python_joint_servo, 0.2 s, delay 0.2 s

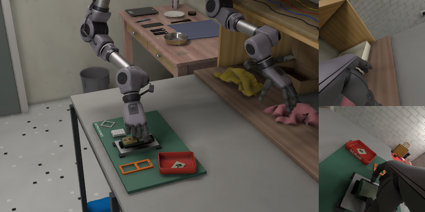R joints -17 16 90 -8 -41 46, 371 -417 42, 4 4 -100, 86 -51 1, 22, tips 15 21 108, 23 72 110, 5 43 70, -11 41 61, -27 38 56. L joints 33 -17 52 153 52 -157, 642 -2 141, 1 -1 -100, -99 -14 -1, 96, tips 15 12 123, 26 -105 124, 5 -106 125, -16 -106 122, -40 -102 103. Torso joints 791. Base. Camera 1384 -1250 890, -65 59 -48, 68 74 -1
right.servo_j([-0.298, 0.285, 1.569, -0.145, -0.710, 0.796])
right.gripper.move(0.022)
right.move_thumb(0.015, 0.021, 0.108)
right.move_index(0.023, 0.072, 0.110)
right.move_middle(0.005, 0.043, 0.070)
right.move_ring(-0.011, 0.041, 0.061)
right.move_little(-0.027, 0.038, 0.056)
left.servo_j([0.581, -0.295, 0.914, 2.666, 0.899, -2.736])
left.gripper.move(0.096)
left.move_thumb(0.015, 0.012, 0.123)
left.move_index(0.026, -0.105, 0.124)
left.move_middle(0.005, -0.106, 0.125)
left.move_ring(-0.016, -0.106, 0.122)
left.move_little(-0.040, -0.102, 0.103)
torso.move(0.791)
base.move(0.000, 0.000, 0.000)

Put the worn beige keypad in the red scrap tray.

right.servo_j([-0.362, 0.386, 1.672, -0.093, -0.757, 0.813])
right.move_middle(0.005, 0.043, 0.074)
right.move_ring(-0.011, 0.040, 0.066)
right.move_little(-0.027, 0.038, 0.058)
